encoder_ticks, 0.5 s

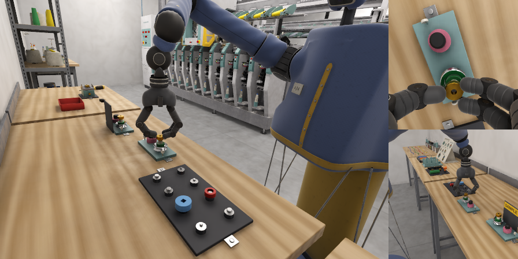R joints 120 22 -117 111 -67 21 -2, 697 -44 67, 0 -1 -100, -100 4 0, 17, tips 0 -21 158, 15 18 160, -15 18 160. Torso joints 569. Camera 770 657 365, -25 -90 -36, -97 25 5
3418,2304,714,3312,1289,2284,2026,17,0,-21,158,15,18,160,-15,18,160,569

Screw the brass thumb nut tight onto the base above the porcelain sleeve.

3394,2316,747,3311,1254,2273,2618,2,0,-11,153,15,10,156,-15,9,155,568
